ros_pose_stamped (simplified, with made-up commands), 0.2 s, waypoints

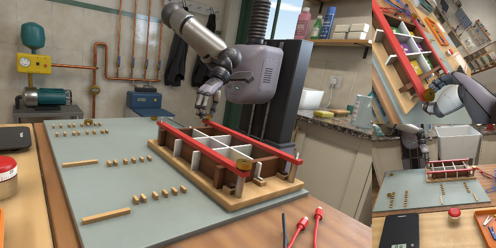R 321 105 101, -1 -1 -100, 98 22 -1, 29, tips 12 18 104, 20 60 105, 5 60 106, -8 34 55. Base. Camera 807 693 261, -55 -79 -25, -83 54 12
pose: {position: {x: 0.3211, y: 0.1052, z: 0.1008}, orientation: {x: 0.625, y: 0.780, z: -0.005, w: 0.001}}
gripper: {position: 0.0294}
thumb: {thumb_x: 0.0125, thumb_y: 0.0185, thumb_z: 0.1043}
index: {index_x: 0.0202, index_y: 0.0604, index_z: 0.1053}
middle: {middle_x: 0.0053, middle_y: 0.0605, middle_z: 0.1057}
ring: {ring_x: -0.0082, ring_y: 0.0335, ring_z: 0.0554}
base: {forward: 0.0000, left: 0.0000, turn_left: 0.000}

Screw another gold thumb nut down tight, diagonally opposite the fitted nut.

pose: {position: {x: 0.3212, y: 0.1048, z: 0.1013}, orientation: {x: 0.392, y: 0.920, z: -0.003, w: 0.000}}
gripper: {position: 0.0296}
thumb: {thumb_x: 0.0126, thumb_y: 0.0183, thumb_z: 0.1043}
index: {index_x: 0.0201, index_y: 0.0605, index_z: 0.1053}
middle: {middle_x: 0.0058, middle_y: 0.0600, middle_z: 0.1056}
ring: {ring_x: -0.0082, ring_y: 0.0336, ring_z: 0.0552}
base: {forward: 0.0000, left: -0.0001, turn_left: 0.000}
